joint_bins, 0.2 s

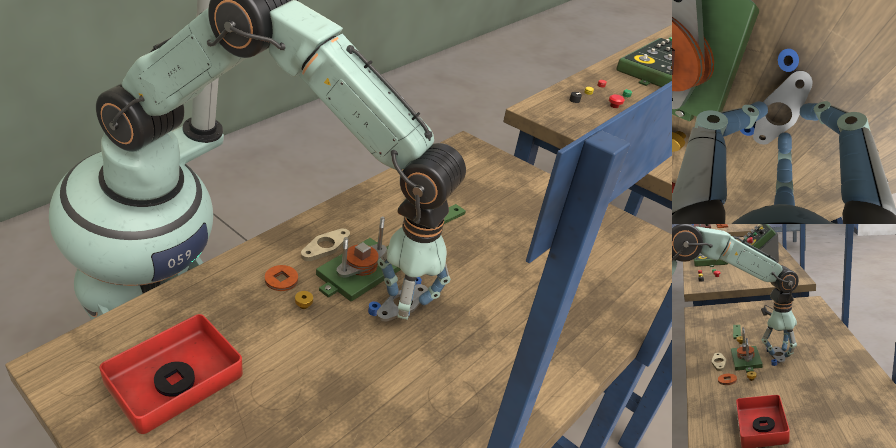R joints -6 32 81 0 59 13, 537 62 26, -5 1 -100, 99 -12 -5, 41, tips 0 -30 146, 24 16 146, -23 14 145. Torso joints 190. Base. Camera 911 -649 791, -47 63 -61, 78 62 5

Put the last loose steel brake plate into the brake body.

128 128 128 128 129 128 47 128 128 128 128 128 128 128 128 128 128 128 128 128
